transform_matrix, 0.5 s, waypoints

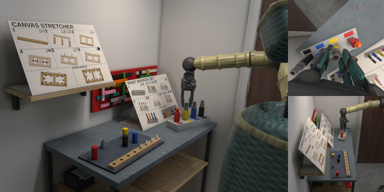R 770 -488 946, -1 -1 -100, 71 71 -1, 30. Base. Camera -167 715 1368, 71 -65 -25, -66 -75 5
matrix: -0.709 0.706 -0.008 0.770 0.706 0.709 -0.007 -0.488 0.001 -0.011 -1.000 0.946; gripper: 0.030
base: 0.000 0.000 0.000

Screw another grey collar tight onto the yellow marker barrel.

matrix: -0.995 -0.104 -0.008 0.769 -0.104 0.995 -0.005 -0.487 0.008 -0.004 -1.000 0.947; gripper: 0.000
